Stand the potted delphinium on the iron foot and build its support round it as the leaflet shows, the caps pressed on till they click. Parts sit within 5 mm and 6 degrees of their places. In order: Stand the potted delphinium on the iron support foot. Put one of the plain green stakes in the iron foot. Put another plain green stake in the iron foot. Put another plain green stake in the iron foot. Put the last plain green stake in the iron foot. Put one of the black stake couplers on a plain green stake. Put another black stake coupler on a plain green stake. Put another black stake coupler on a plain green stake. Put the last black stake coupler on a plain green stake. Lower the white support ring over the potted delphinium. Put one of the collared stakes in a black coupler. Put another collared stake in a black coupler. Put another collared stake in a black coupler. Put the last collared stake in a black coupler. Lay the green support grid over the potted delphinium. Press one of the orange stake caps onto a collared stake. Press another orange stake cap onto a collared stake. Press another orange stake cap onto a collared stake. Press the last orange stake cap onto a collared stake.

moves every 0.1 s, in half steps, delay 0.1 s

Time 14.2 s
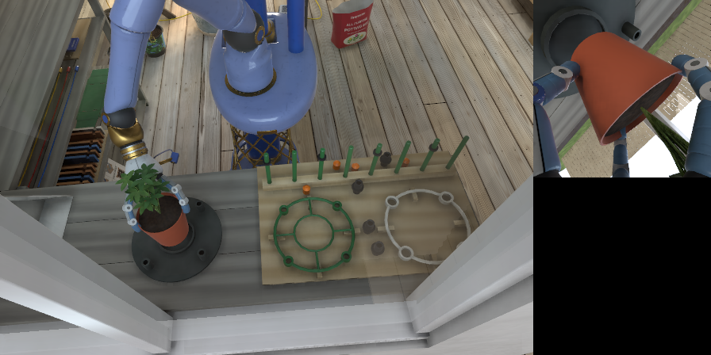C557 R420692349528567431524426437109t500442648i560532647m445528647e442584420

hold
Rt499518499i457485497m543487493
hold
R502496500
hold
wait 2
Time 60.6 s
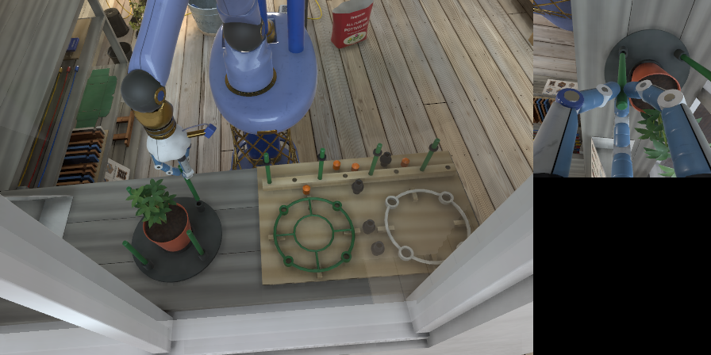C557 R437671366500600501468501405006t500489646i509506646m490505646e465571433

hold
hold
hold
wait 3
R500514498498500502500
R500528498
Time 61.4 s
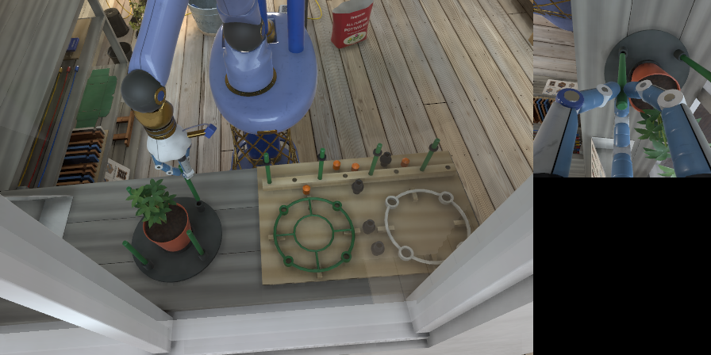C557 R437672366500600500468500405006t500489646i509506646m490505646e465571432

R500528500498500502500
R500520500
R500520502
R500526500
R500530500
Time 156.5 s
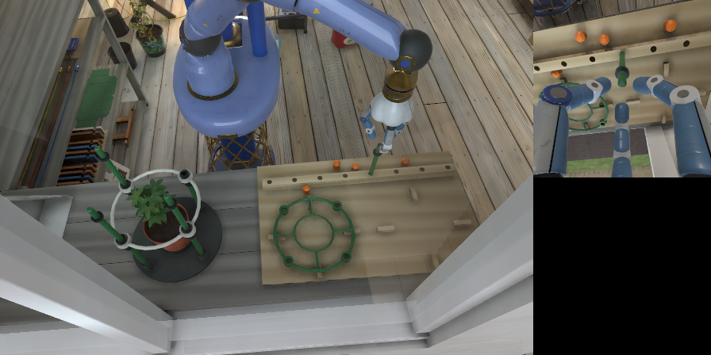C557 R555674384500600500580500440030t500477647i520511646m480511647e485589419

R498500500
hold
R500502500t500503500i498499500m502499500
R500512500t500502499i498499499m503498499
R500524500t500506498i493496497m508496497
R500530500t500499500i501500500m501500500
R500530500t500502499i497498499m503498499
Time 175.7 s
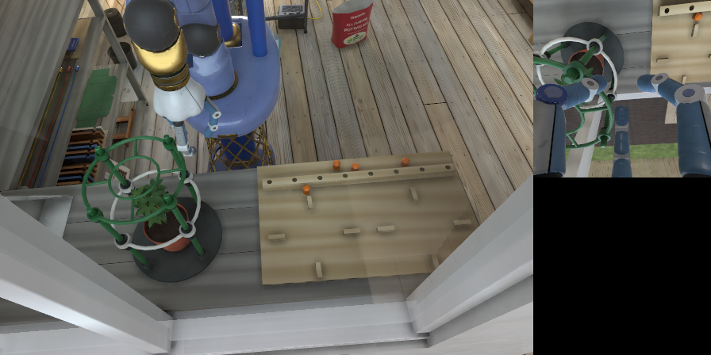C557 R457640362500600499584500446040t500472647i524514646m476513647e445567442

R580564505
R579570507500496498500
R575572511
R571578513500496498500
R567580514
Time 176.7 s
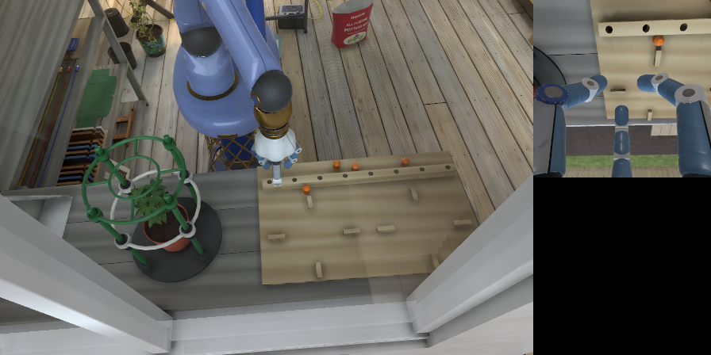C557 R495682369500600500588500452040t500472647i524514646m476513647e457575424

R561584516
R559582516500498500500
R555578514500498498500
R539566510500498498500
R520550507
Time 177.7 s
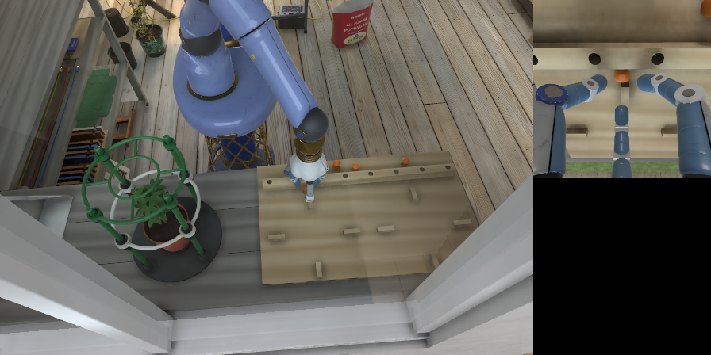C557 R511708373500600500589500454040t500472647i524514646m476513647e470586412

R500522498t500504499i497498499m504498499
R500526498500498500500t500506498i493496498m508496498
R500524500t500501500i499500500m501500500
R500520502t500499501i500500501
R500516500
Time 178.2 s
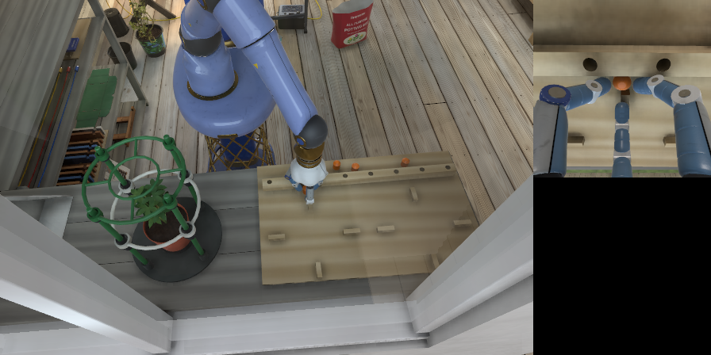C557 R511713373500600500589500455030t500476646i521512646m481511645e472589410

R500514502t500499500m497502502
Rt500505500i496498501m500500503
R498512502i496498500m500501503
R498512502502500500500i496498500
Rm500501503
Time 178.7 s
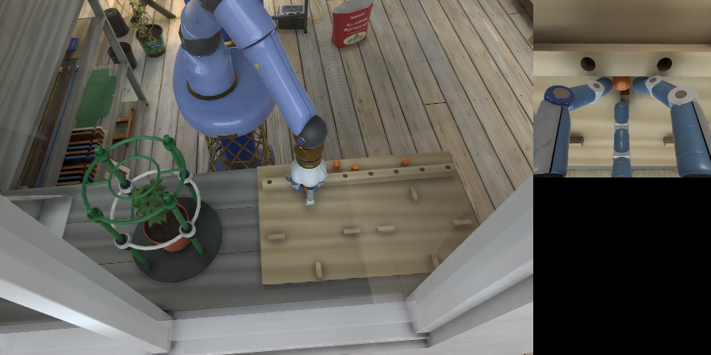C557 R511714372501600498589499454024t500480647i518511647m483509644e472589410

Rm500501503
hold
R498512502t500502499i498499499m498502502
R500512496t500505498i494496497m502500500
R499512490t500506498i493495497m503499500
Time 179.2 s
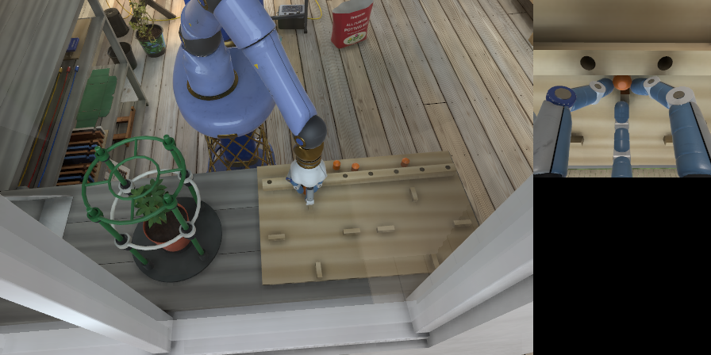C557 R511714372501600498589499455020t500482646i516510646m484508643e472589409

R499510488
R499508490t500502499i498498499m499501501
Rt500499500i502500500m496502501
Rt500495501i504503501m494503502
Rt500495501i504503501m493504503
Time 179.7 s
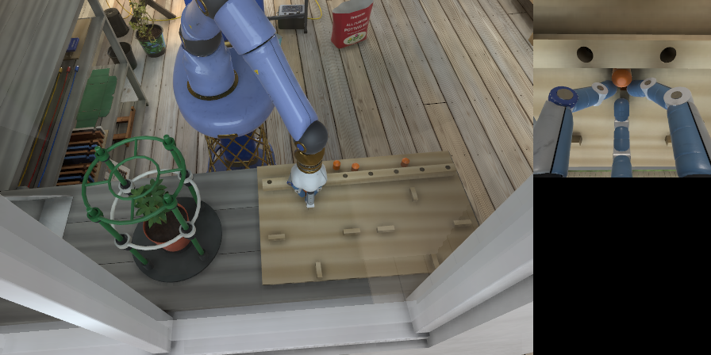C557 R511715370500600500589499455015t500483646i515508645m489505640e472591408

Rt500496501i504503501m492504504
Rt500497500m492505504
Rm490505504
Rm489506505
R500502502m488506505
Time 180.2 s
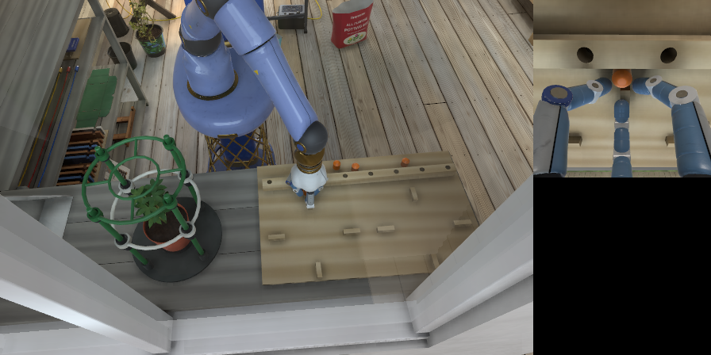C557 R511715370500600500589499455023t500478646i519511646m487507640e472591408

R499502508m488507506
R499504510m488507506
R499506510m489507506
R499506508m490506506
R498508506
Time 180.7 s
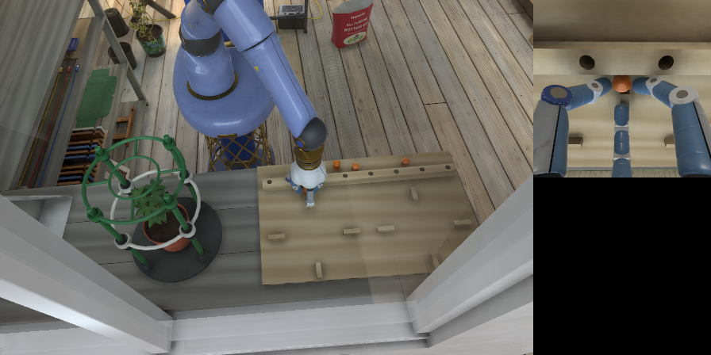C557 R511714372501600499589499455028t500478646i519511646m481510642e472589409

hold
hold
Rm493504505
R500504500
R500496500
R498492498t500495500i504503500m488507505
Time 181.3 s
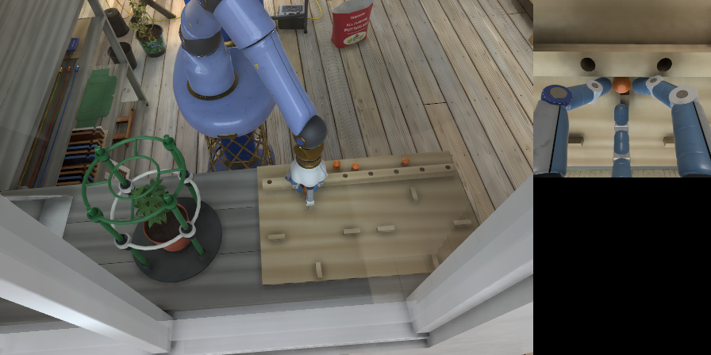C557 R511713372500600499589499455029t500478646i519511646m479511645e472589410

R496490496i505503500m486509504
R496492496t500493500i506503500m486509502
R496494498i505502501m495503500
R496496498t500494500i506503500m501500498
R496498496m505497498
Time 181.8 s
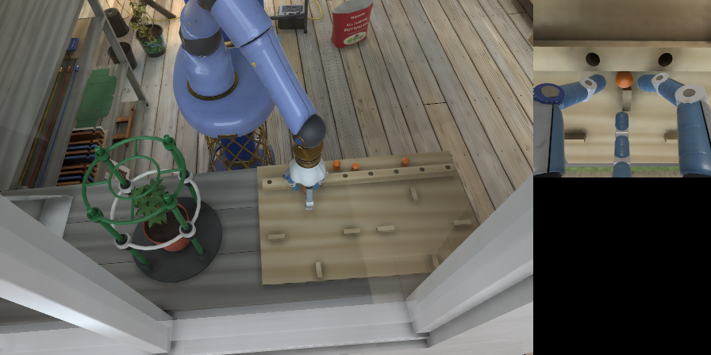C557 R510711372500600500589500454051t500470646i526515647m465520648e470588410

R496500496t500494501i505503500m502499499
R494500498m502499499
R494500498t500495500i505503500m499501499
R496500496m498501500
R496500496t500496500i504502500m496502500
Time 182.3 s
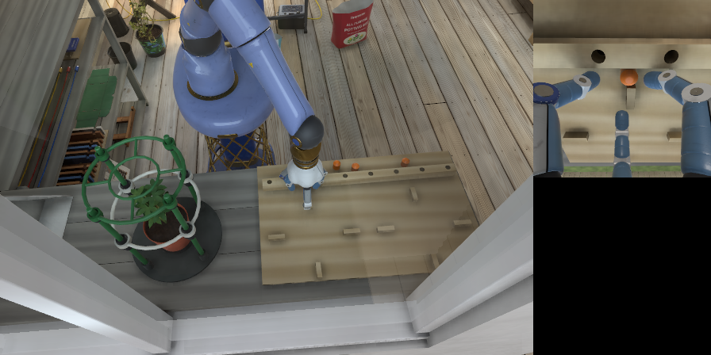C557 R509712371500600500589500455059t500462646i532519647m468519646e470588410

R496500498t500496500i503502500
R496500498t500495500i504502500m496503500
R496500496t500496500i504502500
R496504496m497502500
R498510500
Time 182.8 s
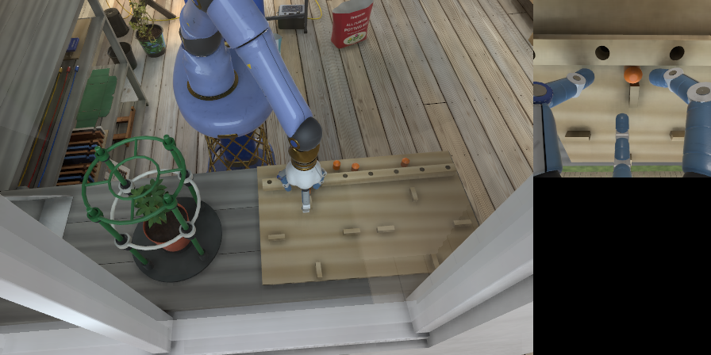C557 R507712370500600500589500454070t500457647i537521647m463522646e469588409

R498516500
R500516500
R498512500
R492508501
R486506501
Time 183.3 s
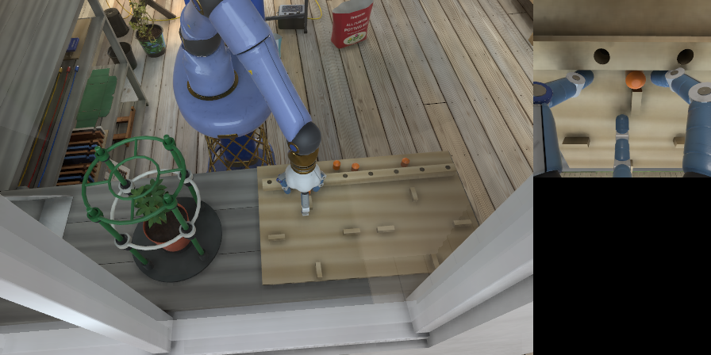C557 R507715370501600500589499454072t500456647i537523647m462522646e470590408

R480502499
R476500500i502498500
R476500500
R478500501i502498500
R478500501
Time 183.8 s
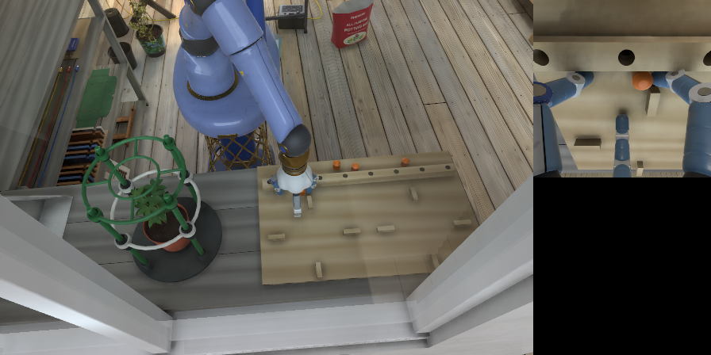C557 R501716370501600500589499454072t500456647i537523647m462522646e467589407

R480498501
R484498501i503497500
R490500501
hold
Ri503496500
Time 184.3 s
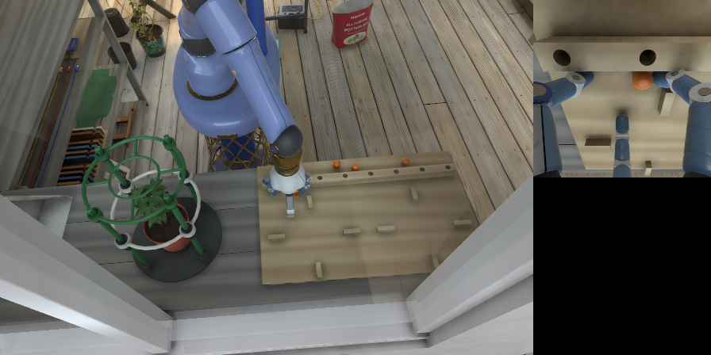C557 R498716369501600500589500454072t500456647i537523646m462522646e465588407

hold
Ri503496500
Rt500501500i500497500m502499500
R504498504t500505499i494495499m506496499
R508498503t500506499m507496499
R508498503t500506499i494495499m507496499
R508498503t500505500i495496500m505497500
R508498503t500505500i495496500m505497500
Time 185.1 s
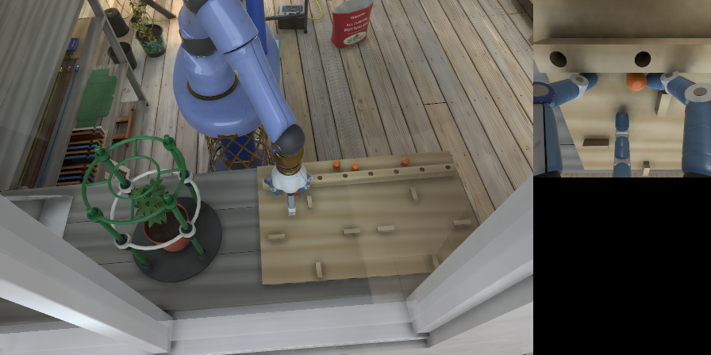C557 R499715370500600500589500454057t500463646i530518645m469518646e466588408

R510498503t500505500m504497500
R508498503t500505499i496497499m505497499
R508500503t500504499i497498499m504498499
R508500503t500504499i496498499m505498499
R508498503t500503500i498498500m503498500
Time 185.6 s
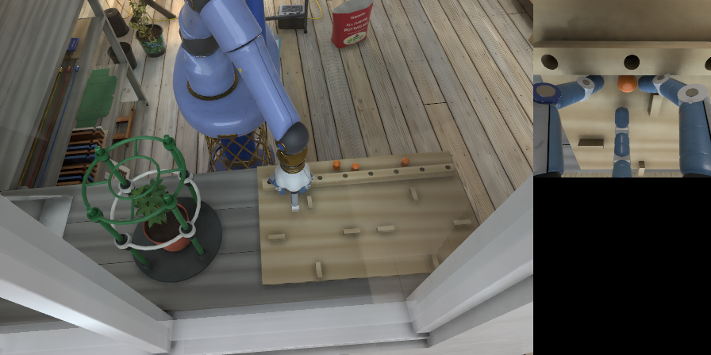C557 R501715371500600500589500454041t500470645i524514645m475514645e467588408

R508498503t500503500i498498500m503498500
R506498502t500503500i498498500m503498500
Rt500503500i498498500
Rt500503500i498499500m503498499
Ri499500500m501499500
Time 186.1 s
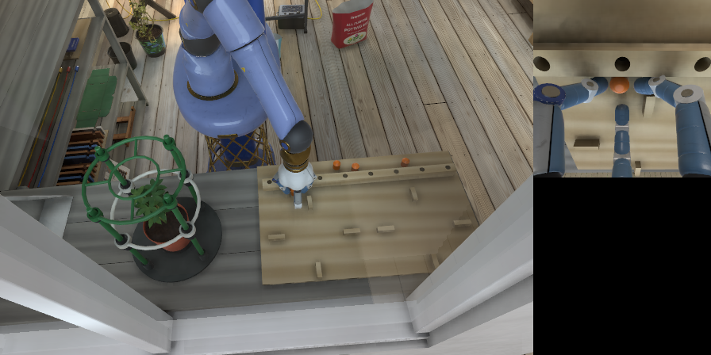C557 R503715371500600500589500454031t500475645i520511644m480511645e468588409

Rt500498502i502501502m498501502
Rm498501502
Rt500502500i497498500m503498500
R500500502t500501500i500500501m500500501
R500500506t500504499i496498499m504498499
R501500508t500500501i502501501m498502501
Ri503501501
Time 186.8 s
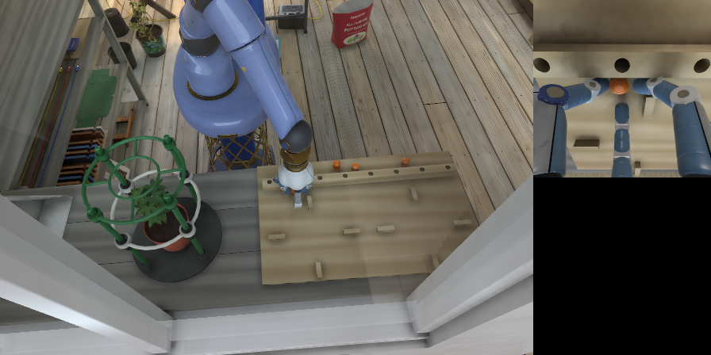C557 R503715372500600500589500454029t500476646i518512646m481511646e468588409

Ri506501502
Rt500502500i502498501m502499500
Rt500502499i501498500m502498499
Rt500505498i496495498m507496497
Rt500506498i495494497m507496497
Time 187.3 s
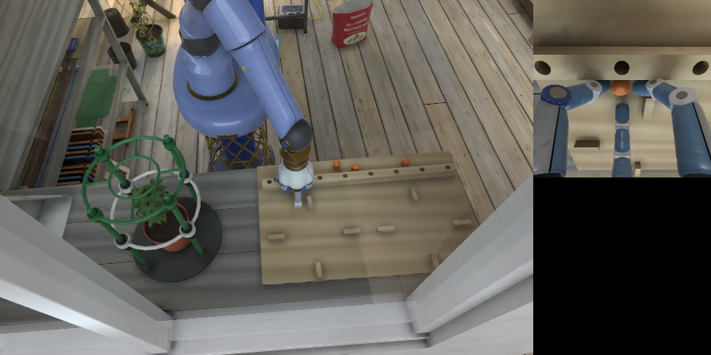C557 R503715372501600500589499454028t500477646i517512646m481511646e468588409

Ri496495498
hold
Rt500501500i500497500m499500501
R500498494i500498500m498501501
R499498488
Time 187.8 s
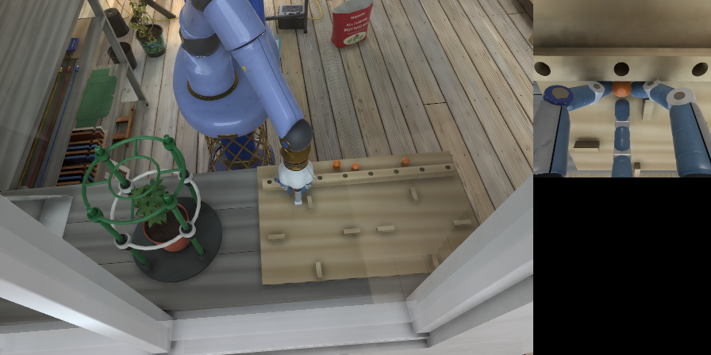C557 R503715372500600500589500454020t500480646i514510645m486508644e468588409

R499500488
R501500488
R501498492t500501500i500499500m501500500
Rt500499500i501500500m500500499
Rt500498500i501501500m499500500
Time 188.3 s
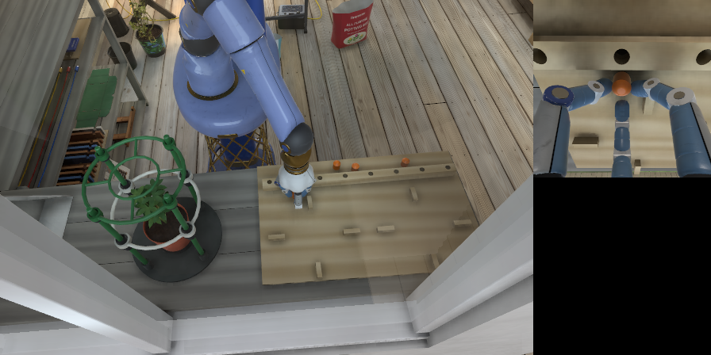C557 R503715370500600500589500455021t500479646i515510645m485509645e468589408

Rt500498500i502501500m498501500
Rt500498500
Ri503501500m497502501
R498500506i503501500m496502501
R499500510i503501501m496502502
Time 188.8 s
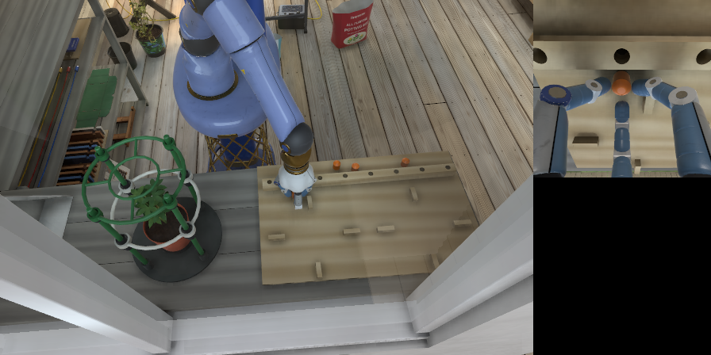C557 R503715370500600500589500454027t500477646i518512645m483510645e468588408

R499500510t500499500i503500501
R501500510i502500501m498501501
hold
hold
hold
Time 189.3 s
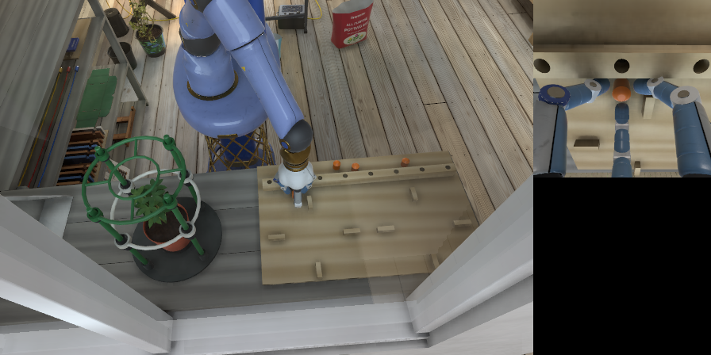C557 R503715372500600500589500454031t500476646i519512646m479512646e468588409

Rt500505500i497497500m505498500
Rt500510500i492494500m509495500
Rt500511500m509495500
Rt500502499i496497498m504497498
Rt500505497i491494495m509495495
Rt500509495i487492492m512493492
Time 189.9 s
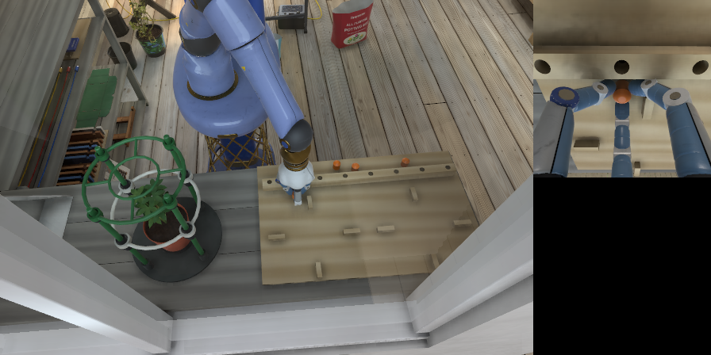C557 R503715372500600500589500454017t500482646i514508646m486508646e468588409

Ri488493494m512494494
hold
Ri488493494
Rt500510495i488493493m512493493
hold
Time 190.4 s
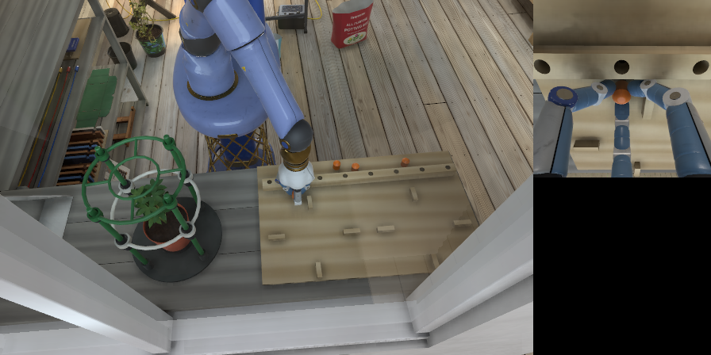C557 R503715372500600500589500454016t500483646i513508646m486508646e468588409

Ri487492493m513493493
hold
Rt500511495i487492492
Ri486491492m514492493
R498488500m514492492
R496466500
R490440497500502500500t500512494i485491491
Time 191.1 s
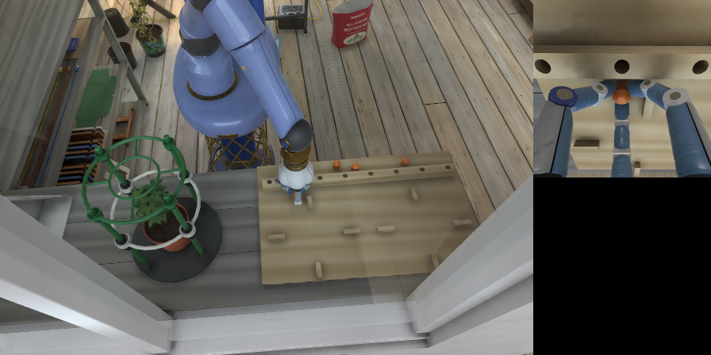C557 R503713372500600500589500454016t500484646i513508646m486508646e467586410

R483416489m515492491
R473404480500504500500
R462404474500504502500
R454406471502504502500
R450410465502506500500
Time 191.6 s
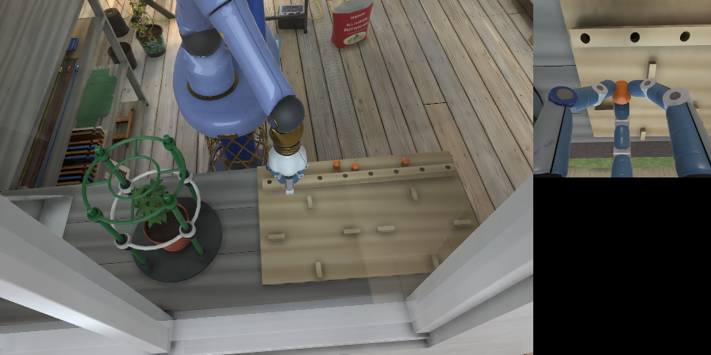C557 R496690368500600499588499452015t500484646i513508646m487508645e457576421

R443414462500506500500
R441416460500504502500
R441418460500504502500
R441418460502506500500
R441418462
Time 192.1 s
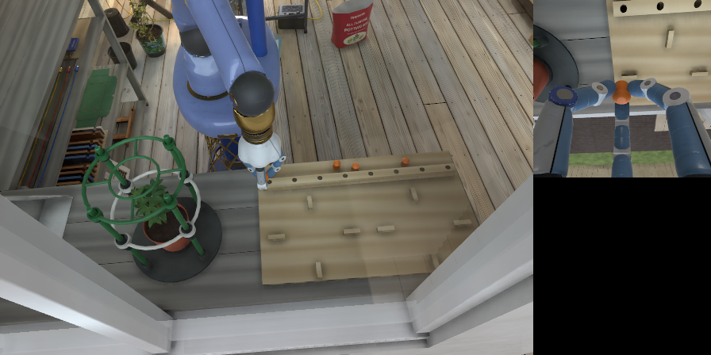C557 R481667357500600499585499448015t500484646i513508646m487508645e450573427

R441418460500504502500
R443418460500504502500
R443418460500504500500
R441418460500504500500
R441418462500506502500
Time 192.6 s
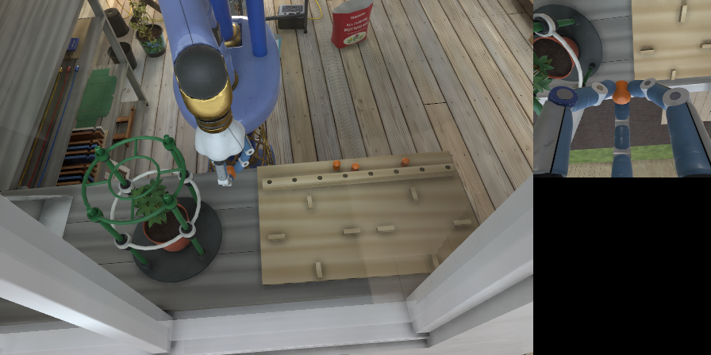C557 R466644347501600499584499445015t500484646i513508646m487508645e446573425

R441420462
R441420460500504500500
R437434456500506500500
R431460450500506500500i485490491m514491492
R437492456500506502500
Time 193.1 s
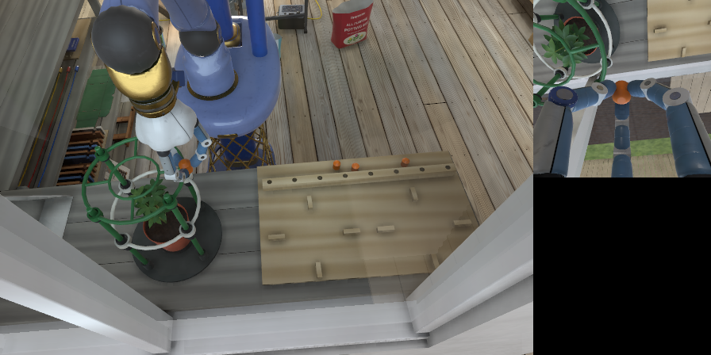C557 R450624336501600499581499441015t500484646i513508646m487508645e442580414

R458526471
R481532485
R494518494500500500500
hold
hold
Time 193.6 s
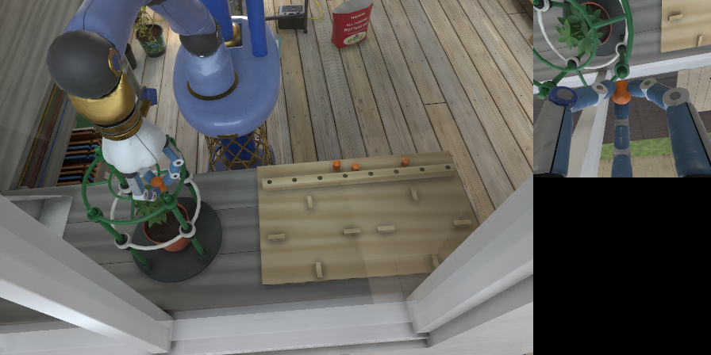C557 R442628330500600500580500440015t500484646i513508646m487507646e440582410

hold
R500514500t500519489i477485483m522487485
R500528500502500500500t500523486i472483478m527484480
R500530500504500500500t500524485i472482477m528484479
R502526498
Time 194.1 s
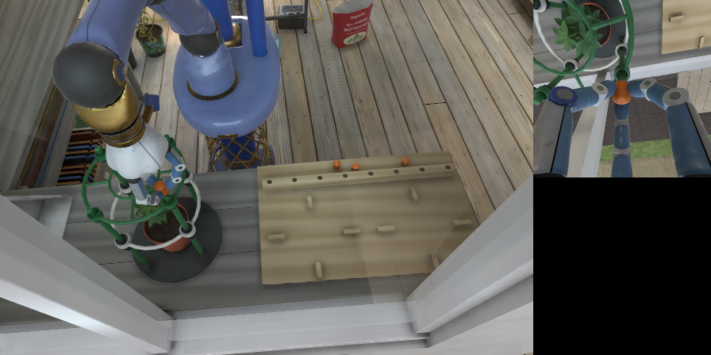C557 R442633330500600501580501440014t500484645i513508645m487507645e440582410

R502522500t500523486
R500520500500500498500
R500518500
R500520500
R500518500
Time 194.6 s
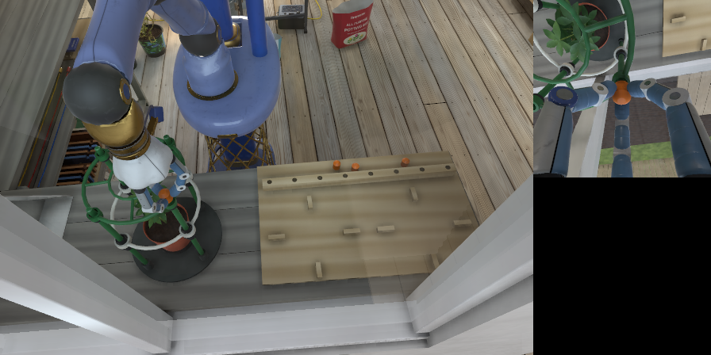C557 R442639330501600502580500440014t500484645i513508645m487507645e439582410

R500514500
R500518500
R500522500
hold
R500516498t500522487i472484479m528483479
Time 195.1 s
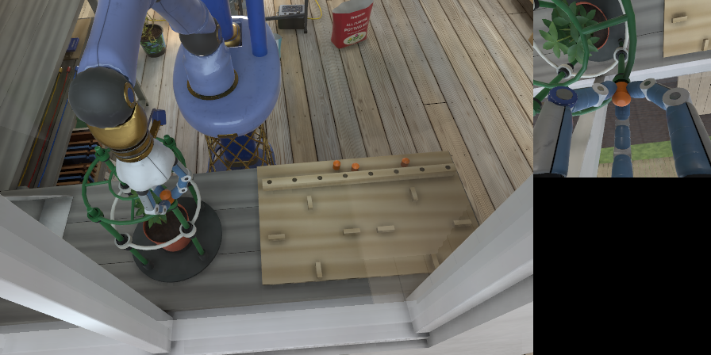C557 R442640330501600501580500440013t500485645i512507644m488508644e439582411

R500508496
R500500498
R500492500
R500488500
R500488500
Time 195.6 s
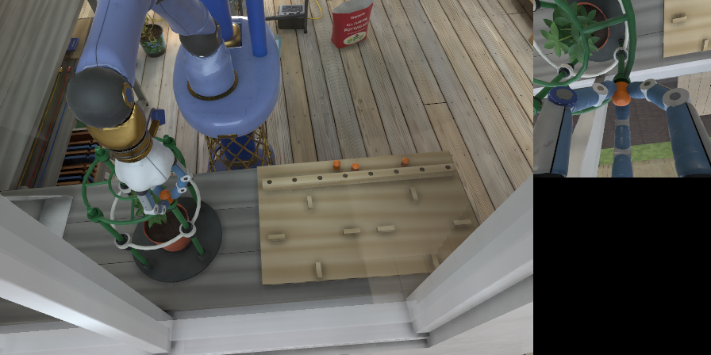C557 R442639330501600502580500440013t500484645i511508644m488508645e439582410

hold
hold
hold
R500506500
R500514500t500517491i479486486m522487485
Rt500506497i492495496m508495496
